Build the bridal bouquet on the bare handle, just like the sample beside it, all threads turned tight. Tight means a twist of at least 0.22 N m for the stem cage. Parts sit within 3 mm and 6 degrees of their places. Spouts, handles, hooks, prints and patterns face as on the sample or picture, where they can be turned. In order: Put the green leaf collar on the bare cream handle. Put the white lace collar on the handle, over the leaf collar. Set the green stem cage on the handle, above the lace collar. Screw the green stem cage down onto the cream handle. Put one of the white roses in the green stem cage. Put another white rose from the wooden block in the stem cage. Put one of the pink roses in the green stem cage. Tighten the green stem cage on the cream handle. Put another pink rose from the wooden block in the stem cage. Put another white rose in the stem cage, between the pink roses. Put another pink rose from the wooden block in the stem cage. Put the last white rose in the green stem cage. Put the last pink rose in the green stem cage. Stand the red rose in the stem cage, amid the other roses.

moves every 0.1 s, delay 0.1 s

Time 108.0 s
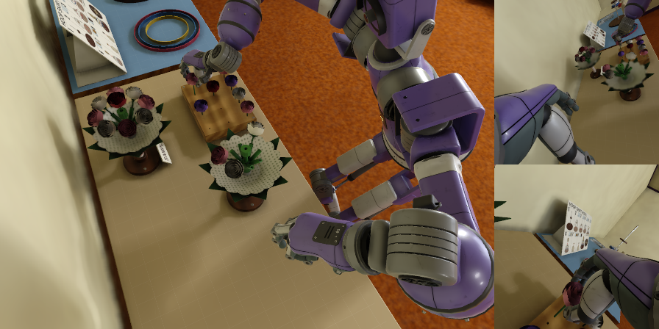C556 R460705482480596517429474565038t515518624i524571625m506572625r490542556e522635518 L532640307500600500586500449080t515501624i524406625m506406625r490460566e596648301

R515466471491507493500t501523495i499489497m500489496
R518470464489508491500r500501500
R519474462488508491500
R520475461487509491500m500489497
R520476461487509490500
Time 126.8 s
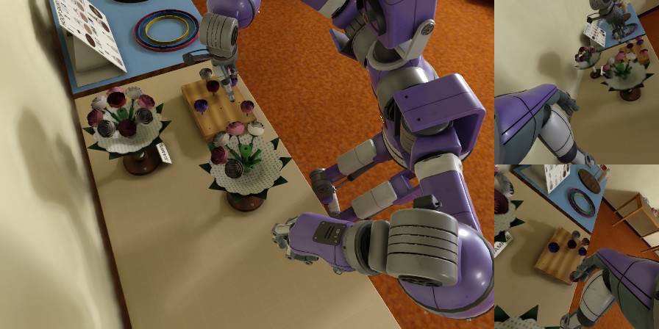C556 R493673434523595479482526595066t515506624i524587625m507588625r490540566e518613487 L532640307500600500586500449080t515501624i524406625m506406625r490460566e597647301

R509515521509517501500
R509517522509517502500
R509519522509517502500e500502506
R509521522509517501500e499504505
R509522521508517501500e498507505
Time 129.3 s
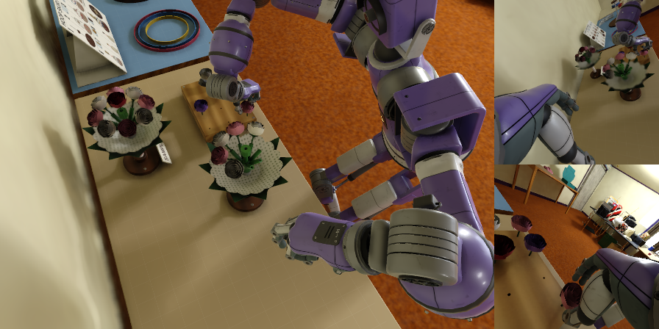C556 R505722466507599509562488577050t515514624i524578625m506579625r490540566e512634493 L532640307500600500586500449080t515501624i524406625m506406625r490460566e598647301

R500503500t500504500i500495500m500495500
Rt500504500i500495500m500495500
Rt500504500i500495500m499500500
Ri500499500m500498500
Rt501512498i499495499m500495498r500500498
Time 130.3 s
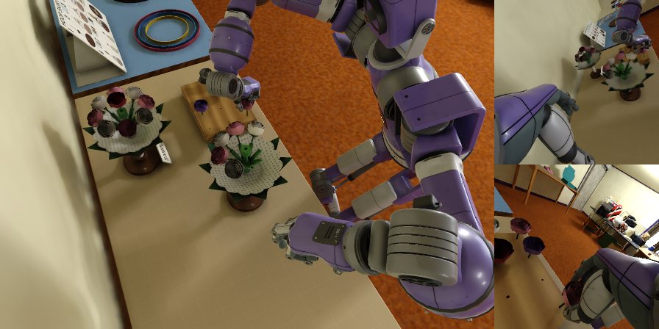C556 R505718466507599509562488577039t515519624i524572625m507573625r490540562e512633494 L532640307500600500586500449080t515501624i524406625m506406625r490460566e598647301

R503449496498502501500r500500497
R505448491496505503500e514469509
R508452484494509505500r500501497
R511458478493512506500
R513462474491513507500
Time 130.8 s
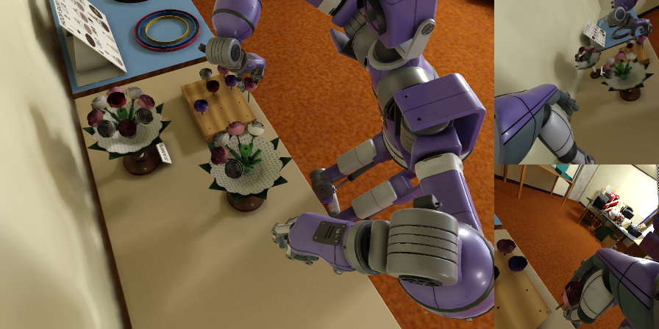C556 R508691461501600502570498572039t515519624i524572625m507573625r490541558e519618500 L532640307500600500586500449080t515501624i524406625m506406625r490460566e597647301

R513466474490514508500r500501499e510489510
R513467474491514508500e510490510
R514467473490514508500e508493508
R513468473490514508500r500501499e506496507
R513469473490514508500e503500505
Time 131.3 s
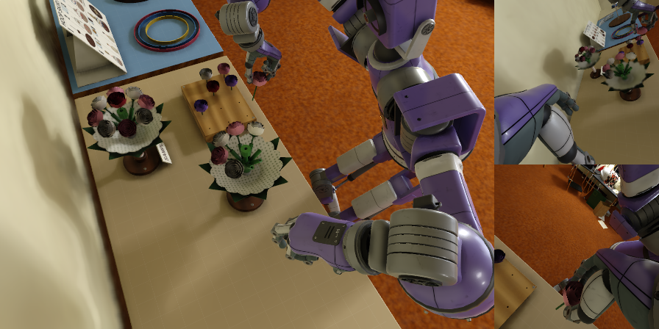C556 R514672446484598486584521550039t515519624i524572625m507573625r490542556e525611504 L532640307500600500586500449080t515501624i524406625m506406625r490460566e597647301

R515470471490514507500e498504501
R516474468491514507500e494505494
R518479461491514508500e493501487
R520485456490513508500e493497480
R521490453490512508500e492497474
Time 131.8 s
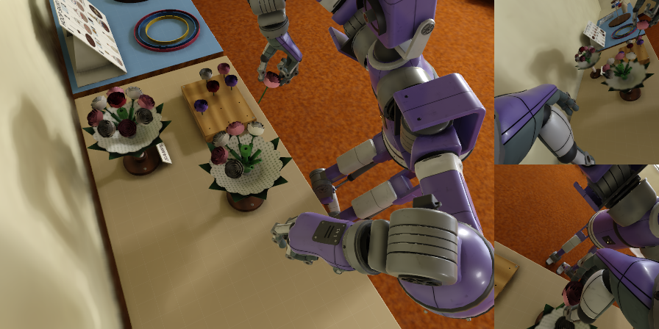C556 R522658427465590476589540522039t515519624i524572625m507573625r490543555e524611503 L532640307500600500586500449080t515501624i524406625m506406625r490460566e597647301

R522497452491512507500e493494469
R518509459493510505500
R514519467494508505500
R506528481496506503500
R501532493497503502500
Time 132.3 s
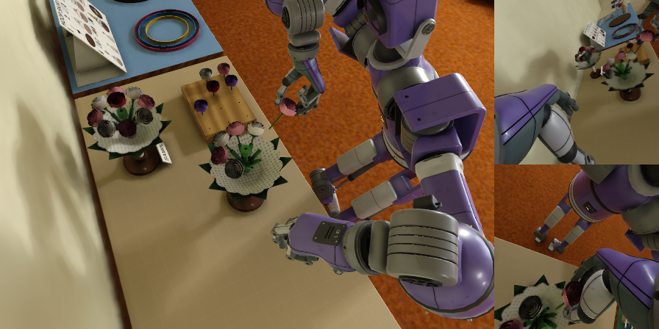C556 R531661406450582473586552499039t515519624i524572625m507573625r490543555e521608488 L532640307500600500586500449080t515501624i524406625m506406625r490460566e598647301

R498529499
R498521500
R499512499499500500500
hold
hold
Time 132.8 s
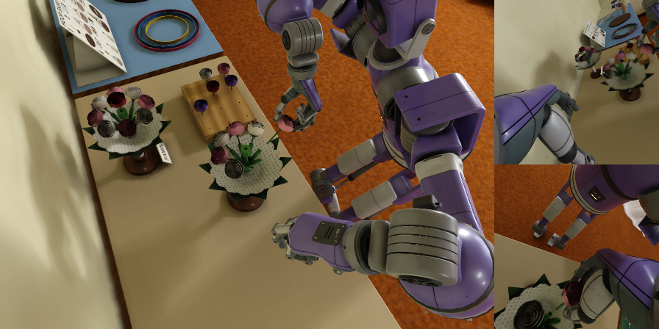C556 R531672405449581472585553496039t515519624i524572625m507573625r490543555e518612486 L532640307500600500586500449080t515501624i524406625m506406625r490460566e598647301

hold
R496504499501501500500
R492509497502501500500
R491510496502501500500
R491509496
R493508497
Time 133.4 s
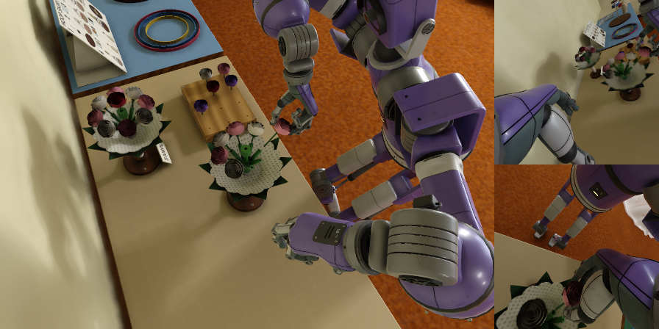C556 R528675404448582474585553496039t515519624i524572625m507573625r490543555e517613484 L532640307500600500586500449080t515501624i524406625m506406625r490460566e598647301

R494507497
R493508497
R492510496
R491511496
R489512496
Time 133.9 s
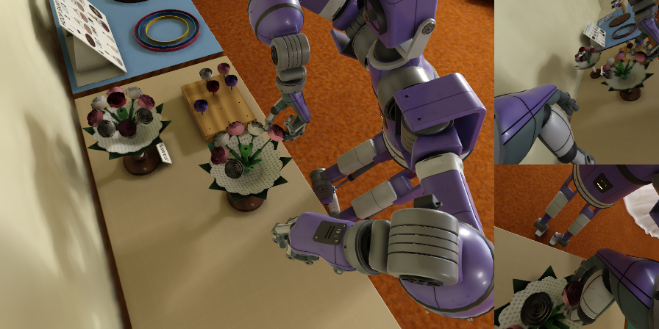C556 R524680402448582474585553496039t515519624i524572625m507573625r490543555e515617482 L532640307500600500586500449080t515501624i524406625m506406625r490460566e598647301

R489512496e498504496
R491511496
R494507498
R496504499
hold
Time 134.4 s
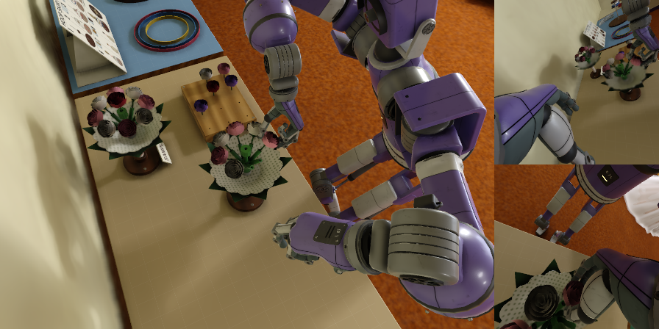C556 R521684401448582474585553496039t515519624i524571625m507573625r490543555e515618481 L532640307500600500586500449080t515501624i524406625m506406625r490460566e598647301

hold
R499500500
hold
R498501499
hold
R500500500
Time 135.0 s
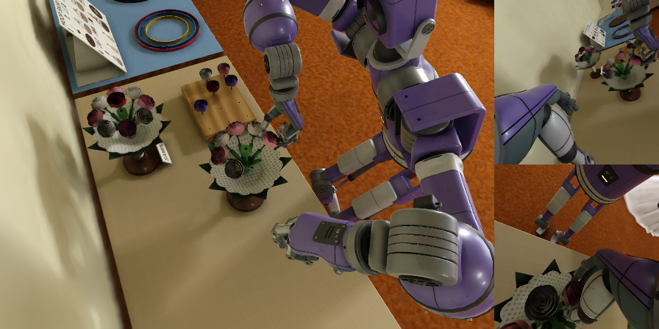C556 R521684401448582474585553496039t515519624i524572625m507573625r490543555e515618481 L532640307500600500586500449080t515501624i524406625m506406625r490460566e597647301

hold
hold
hold
Rt501516497i499493499m500492498
Rt500505500i500498500m500498500
Rt500499500i500501500m500501500
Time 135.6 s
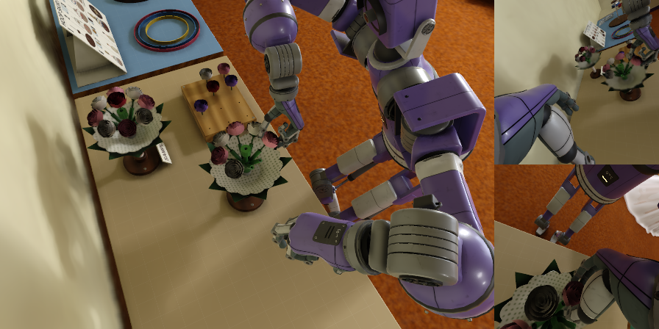C556 R521684401448582474585553496039t515518624i524572625m507573625r490543555e515618481 L532640307500600500586500449080t515501624i524406625m506406625r490460566e597647301

Rt500499500i500501500m500501500
Rt500498500i500502500m500502500
Rt500498500i500502500m500502500
Rt500494500i500507500m500506500r500499502
Rt500490500i500512500m500511500r500499505
Ri500511500r500499506
Rt500495500r500499505
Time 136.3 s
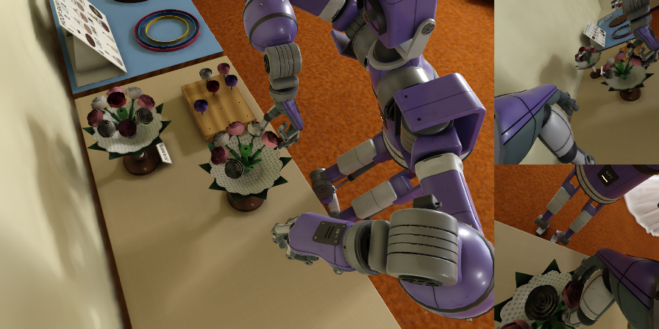C556 R521684401448582474585553496055t515511625i524580625m507581625r490542558e515618481 L532640307500600500586500449080t515501624i524406625m506406625r490460566e597647301

Rr500499505
Rr500499504
Rr500499503
hold
R501499501
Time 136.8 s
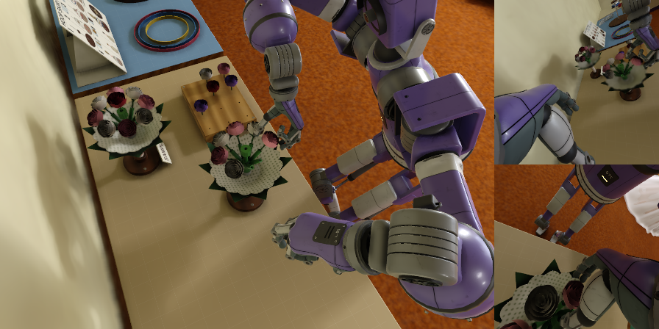C556 R521684401448582474585553496066t515506625i524587625m507587625r490540565e515618481 L532640307500600500586500449080t515501624i524406625m506406625r490460566e597647301

R504494502
R507486506
R505474514502496499500
R500466522505491497500
R491467530507488496500
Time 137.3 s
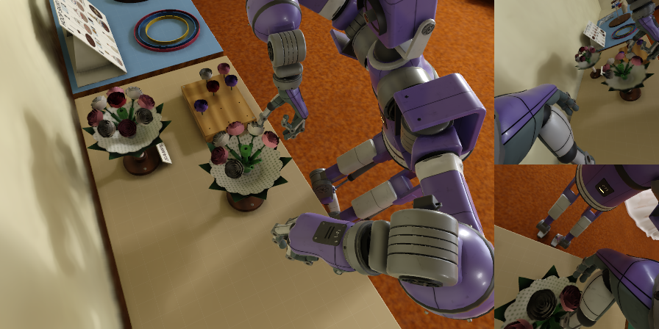C556 R523675405450583474586552501066t515506625i524587625m507587625r490540566e516615484 L532640307500600500586500449080t515501624i524406625m506406625r490460566e597647301

R483476536508486495500
R477491542509484495500
R474504545509484495500
R472511546509485495500
R472515546509485495500e502514522
